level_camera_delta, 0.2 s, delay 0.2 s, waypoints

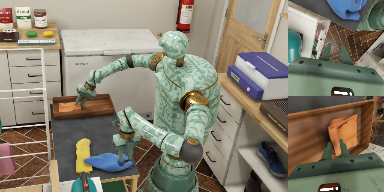R -307 1091 1731, -46 88 -14, -84 -48 -25, 24. L 0 963 1120, 0 100 0, 90 0 44, 31. Base. Camera 1132, 4 50 87, 100 -8 0

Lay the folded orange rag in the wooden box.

R515485505501500495500 L500500501 B500500500
